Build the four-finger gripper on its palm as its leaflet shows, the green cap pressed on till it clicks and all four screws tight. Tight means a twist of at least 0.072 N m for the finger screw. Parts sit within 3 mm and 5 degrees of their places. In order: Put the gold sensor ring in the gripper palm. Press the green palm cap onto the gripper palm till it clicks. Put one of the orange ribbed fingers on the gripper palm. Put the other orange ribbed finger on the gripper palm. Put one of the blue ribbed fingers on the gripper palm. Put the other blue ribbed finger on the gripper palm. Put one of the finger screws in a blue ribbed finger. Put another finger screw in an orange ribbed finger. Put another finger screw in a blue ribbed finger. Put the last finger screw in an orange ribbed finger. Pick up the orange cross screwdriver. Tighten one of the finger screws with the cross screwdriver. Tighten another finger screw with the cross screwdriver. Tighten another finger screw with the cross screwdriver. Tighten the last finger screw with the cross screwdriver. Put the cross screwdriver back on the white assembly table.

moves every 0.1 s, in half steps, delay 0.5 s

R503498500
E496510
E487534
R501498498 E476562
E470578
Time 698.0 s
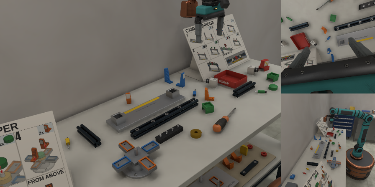C528 R561578505500600500418500442110

E472572
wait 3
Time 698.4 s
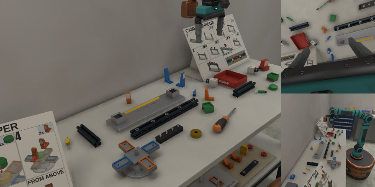C528 R561578505500600500418500442110

hold
hold
hold
hold
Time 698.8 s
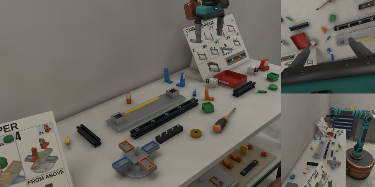C528 R561578505500600500418500442110

R503486500
R503474500
R503458500
R501452496
R497460480502496501500
R492484460503492502460
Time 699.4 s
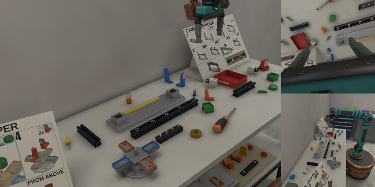C528 R561578505500600500418500442110

R484528432508484506460
R477572412510474510463
R474602398513466512500
R472620395514462514500
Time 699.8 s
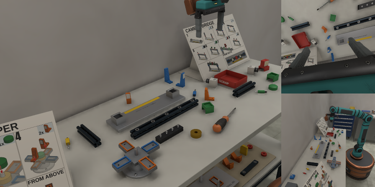C528 R561572504500600500418500442110

R470624393515458516500
R470628391514456520500
R469628391514454522500
R470628388513454523500
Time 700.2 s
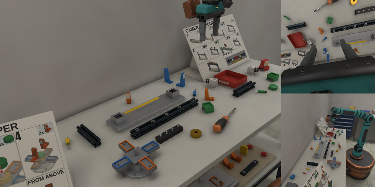C528 R558579493496600505426500433068

R469628390512454524500
R469628388509454523500
R469628392508456523500
R468630396506460522500
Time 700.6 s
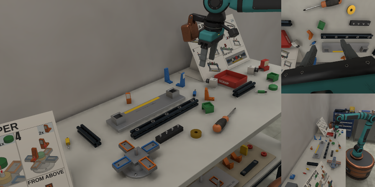C528 R553599477486598511442501418068

R471626413503466520500
R471620432501472516500
R478604458501480512500
R482584477
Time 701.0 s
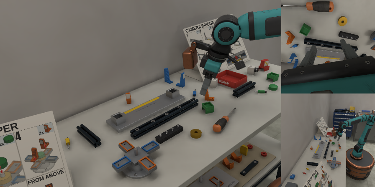C528 R548619460472595512464501407068

R490554490
R495530497
hold
hold
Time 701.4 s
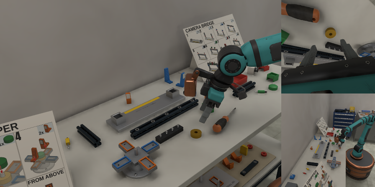C528 R543638448462592508479500402068

hold
hold
hold
hold
